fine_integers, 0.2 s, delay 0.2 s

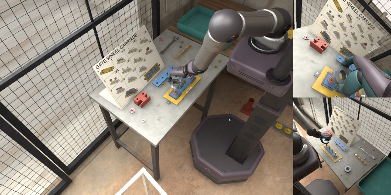R 357 230 914, 0 0 -100, 100 0 0, 46, tips 15 17 124, 24 77 125, 6 79 126, -10 43 56, -22 42 51. Base. Camera -75 898 1883, 42 -42 -81, -76 -65 -6
35676,22972,91385,-22161,-22228,-63,4581,1531,1720,12398,2435,7710,12502,625,7893,12569,-1049,4332,5575,-2200,4169,5113,0,0,0

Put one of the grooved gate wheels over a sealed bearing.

35618,23069,88263,-22157,-22229,-66,3115,1790,4400,11752,2284,6145,12227,581,6309,12119,-1025,4283,5582,-2125,4078,5192,18,20,3
